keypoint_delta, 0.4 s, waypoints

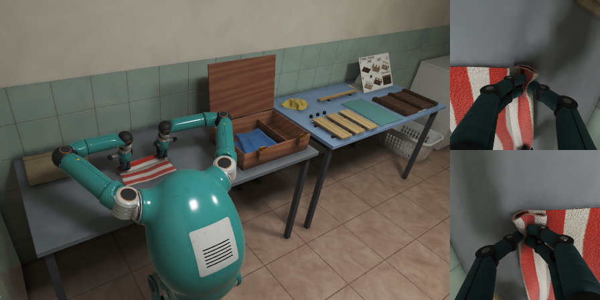R -278 1111 1577, -20 93 31, 50 37 -78, 2, tips 0 -11 147, 12 10 147, -12 6 148. L -448 1111 1449, -20 93 30, -51 -36 78, 7, tips 0 15 147, 12 -7 148, -12 -10 147. Base. Camera 1153, 4 55 83, 100 -8 0

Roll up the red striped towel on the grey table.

R501499498501500499496497507t500522489i500485493m500486492 L501500498502502497495497508t500478490i500516492m500515494 B500500500
